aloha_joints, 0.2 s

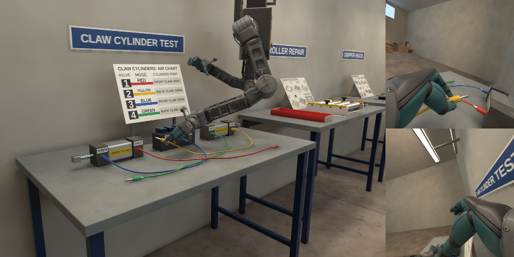R joints -1 15 -34 126 80 -49 -12, 300 117 395, -34 85 -41, 60 53 60, 96, tips 15 -12 123, 21 106 124, 4 106 125, -13 107 122. L joints -29 17 16 93 121 53 -25, 323 630 85, 66 46 -59, 36 -89 -28, 3, tips 16 -33 124, 16 -57 125, 7 -45 63, -10 -43 55. Torso joints 538. Base. Camera -112 1824 413, 25 -94 -21, -97 -26 1
[-0.507, 0.302, 0.277, 1.627, 2.118, 0.917, -0.434, 0.03, 0.016, -0.033, 0.124, 0.016, -0.057, 0.125, 0.007, -0.045, 0.063, -0.010, -0.043, 0.055, -0.009, 0.255, -0.596, 2.197, 1.398, -0.851, -0.213, 1.00, 0.015, -0.012, 0.123, 0.021, 0.106, 0.124, 0.004, 0.106, 0.125, -0.013, 0.107, 0.122, 0.538, 0.000, 0.000, 0.000]

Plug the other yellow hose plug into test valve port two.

[-0.624, 0.331, 0.248, 1.642, 1.913, 0.872, -0.227, 0.00, 0.020, -0.062, 0.112, 0.022, -0.030, 0.112, 0.007, -0.044, 0.063, -0.010, -0.042, 0.056, -0.009, 0.254, -0.596, 2.197, 1.396, -0.851, -0.210, 1.00, 0.015, -0.012, 0.123, 0.021, 0.106, 0.124, 0.004, 0.106, 0.125, -0.013, 0.107, 0.122, 0.538, 0.000, 0.000, 0.000]
